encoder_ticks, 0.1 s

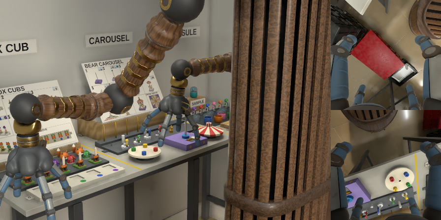R joints 45 59 -116 126 44 -83 58, 450 -39 908, 10 11 -99, 85 50 14, 195, tips 0 -119 173, 119 0 173, 0 119 173, -119 0 173. L joints -4 42 101 117 -42 -102 -23, 249 653 901, 0 0 -100, 0 -100 0, 195, tips 0 110 179, 110 0 179, 0 -110 179, -110 0 179. Torso joints 485. Base. Camera -886 1140 1487, 73 -63 -25, -65 -76 0
2562,2722,726,3479,2553,1102,2705,195,0,-119,173,119,0,173,0,119,173,-119,0,173,2007,2531,3203,3374,1565,888,1790,195,0,110,179,110,0,179,0,-110,179,-110,0,179,485,0,0,2048

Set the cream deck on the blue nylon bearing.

2459,2706,761,3406,2560,1067,2590,195,0,-121,173,121,0,172,0,121,172,-121,0,172,2008,2531,3202,3373,1565,887,1790,195,0,110,179,110,0,179,0,-110,179,-110,0,179,486,0,0,2048
